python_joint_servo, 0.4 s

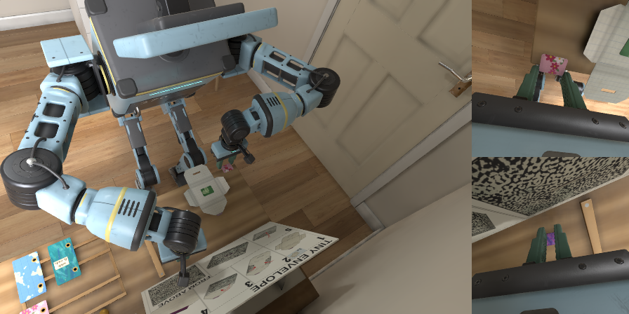R joints 136 29 -107 83 -79 79 -118, 601 -171 34, 1 0 -100, -18 -98 0, 14. L joints 131 31 -101 129 -91 80 -83, 377 94 9, 0 -1 -100, -1 -100 1, 38. Torso joints 269. Base. Camera 773 -260 839, -40 40 -83, 50 85 17
right.servo_j([2.379, 0.512, -1.873, 1.450, -1.381, 1.380, -2.064])
right.gripper.move(0.014)
left.servo_j([2.292, 0.546, -1.770, 2.249, -1.594, 1.395, -1.455])
left.gripper.move(0.038)
torso.move(0.269)
base.move(0.000, 0.000, 0.000)

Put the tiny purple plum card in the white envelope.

left.servo_j([2.322, 0.500, -1.724, 2.196, -1.528, 1.425, -1.467])
left.gripper.move(0.036)
